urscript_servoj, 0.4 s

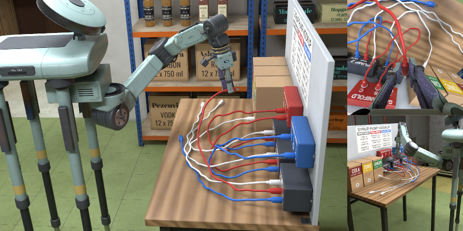R joints -57 114 59 98 -109 -110 -64, 686 29 264, 19 6 -98, -26 97 1, 18. Torso joints 610. Base. Camera 581 -1541 889, -6 90 -42, 100 5 -5
servoj([-1.0022, 1.9842, 1.0287, 1.7070, -1.9025, -1.9216, -1.1214])
rq_move(218)
set_torso([0.610])
set_base([0.000, 0.000, 0.0000])

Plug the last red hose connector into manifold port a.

servoj([-0.8410, 1.9097, 1.1612, 1.4917, -1.7475, -1.8341, -0.7601])
rq_move(255)
set_base([0.000, 0.000, -0.0001])
